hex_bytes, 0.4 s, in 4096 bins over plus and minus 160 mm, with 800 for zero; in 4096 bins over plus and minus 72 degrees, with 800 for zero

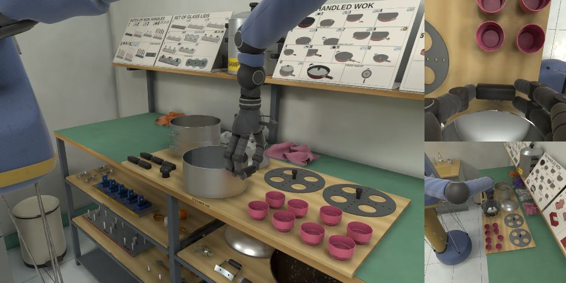R 103 362 874, 0 100 0, -70 0 -71, 56, tips 0 -40 177, 15 39 178, -15 39 178. Camera 473, 0 31 95, 100 0 0

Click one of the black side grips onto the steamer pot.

7FE80C8A8800800800BD580088E7D980078C7E680078A7E6
